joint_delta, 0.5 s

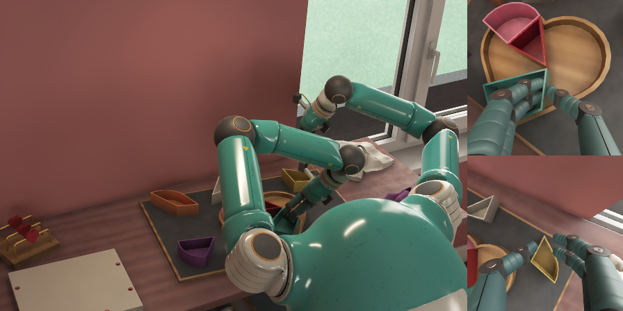R joints 108 74 -42 112 -101 89 -54, 601 -178 143, 47 17 -87, 43 -90 5, 21, tips 0 -20 145, 12 19 146, -12 19 146. L joints 149 19 -91 103 -87 100 38, 418 -66 54, 41 34 -85, 31 -92 -22, 1, tips 0 9 145, 12 -9 147, -12 -8 147. Torso joints 226. Base. Camera -900 895 1211, 74 -43 -52, -48 -87 5

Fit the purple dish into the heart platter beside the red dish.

R500500500500500500500499t500499500i500500500m500500500 L502501502499503502498515t500508500i500492500m500490499
